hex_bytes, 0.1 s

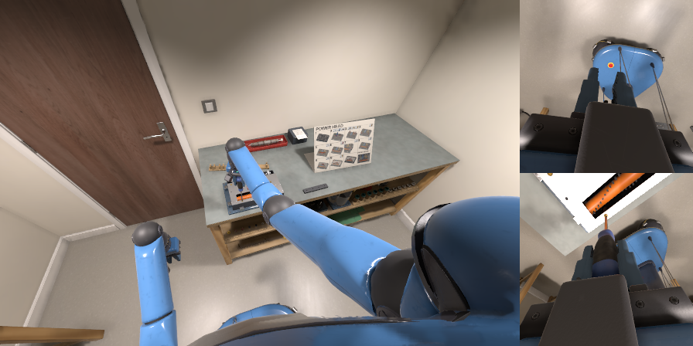R -96 710 555, 0 100 -1, 99 0 -16, 30. L -331 762 227, 0 100 0, 96 0 27, 22. Base. Head -16 49. Camera 1767, 0 76 66, 100 0 0

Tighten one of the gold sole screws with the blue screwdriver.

8008008008057FDADEFFB800800800800800800C47800800800800800
